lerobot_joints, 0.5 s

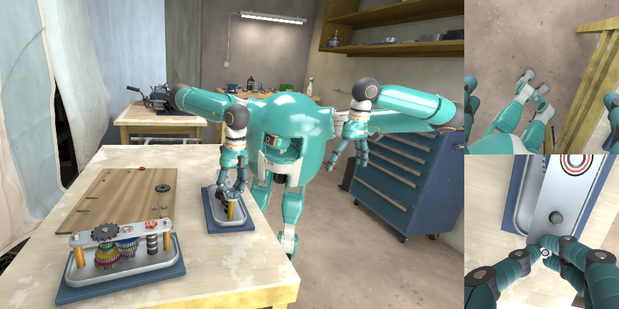R joints 121 54 -82 92 102 -87 -75, 538 -100 127, 1 0 -100, -76 65 0, 0, tips 0 -9 146, 12 7 146, -12 8 147. L joints 115 89 -57 131 -62 100 26, 359 230 217, 0 1 -100, 69 -73 0, 126, tips 0 75 145, 12 -74 147, -12 -74 147. Torso joints 387. Base. Camera 1170 75 503, -90 -26 -36, -30 95 7
{"right_j1.pos": 121.0, "right_j2.pos": 54.4, "right_j3.pos": -82.3, "right_j4.pos": 92.3, "right_j5.pos": 101.9, "right_j6.pos": -86.8, "right_j7.pos": -75.3, "right_grip.pos": 0, "right_thumb_x.pos": 0.0, "right_thumb_y.pos": -8.9, "right_thumb_z.pos": 145.6, "right_index_x.pos": 11.5, "right_index_y.pos": 6.7, "right_index_z.pos": 146.1, "right_middle_x.pos": -11.5, "right_middle_y.pos": 8.4, "right_middle_z.pos": 146.7, "left_j1.pos": 114.7, "left_j2.pos": 89.1, "left_j3.pos": -57.0, "left_j4.pos": 131.0, "left_j5.pos": -62.3, "left_j6.pos": 99.6, "left_j7.pos": 26.1, "left_grip.pos": 100, "left_thumb_x.pos": 0.0, "left_thumb_y.pos": 75.1, "left_thumb_z.pos": 145.4, "left_index_x.pos": 11.5, "left_index_y.pos": -74.1, "left_index_z.pos": 146.5, "left_middle_x.pos": -11.5, "left_middle_y.pos": -74.1, "left_middle_z.pos": 146.5, "t1.pos": 387.0, "forward.pos": 0.0, "left.pos": 0.0, "turn_left.pos": 0.0}

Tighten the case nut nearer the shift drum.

{"right_j1.pos": 123.9, "right_j2.pos": 55.0, "right_j3.pos": -86.5, "right_j4.pos": 93.2, "right_j5.pos": 104.1, "right_j6.pos": -84.3, "right_j7.pos": -14.8, "right_grip.pos": 0, "right_thumb_x.pos": 0.0, "right_thumb_y.pos": 9.4, "right_thumb_z.pos": 136.2, "right_index_x.pos": 11.5, "right_index_y.pos": -4.3, "right_index_z.pos": 141.0, "right_middle_x.pos": -11.5, "right_middle_y.pos": -4.5, "right_middle_z.pos": 141.1, "left_j1.pos": 114.7, "left_j2.pos": 89.2, "left_j3.pos": -57.0, "left_j4.pos": 131.0, "left_j5.pos": -62.4, "left_j6.pos": 99.6, "left_j7.pos": 26.1, "left_grip.pos": 100, "left_thumb_x.pos": 0.0, "left_thumb_y.pos": 75.1, "left_thumb_z.pos": 145.4, "left_index_x.pos": 11.5, "left_index_y.pos": -74.1, "left_index_z.pos": 146.5, "left_middle_x.pos": -11.5, "left_middle_y.pos": -74.1, "left_middle_z.pos": 146.5, "t1.pos": 387.4, "forward.pos": 0.0, "left.pos": 0.0, "turn_left.pos": 0.0}
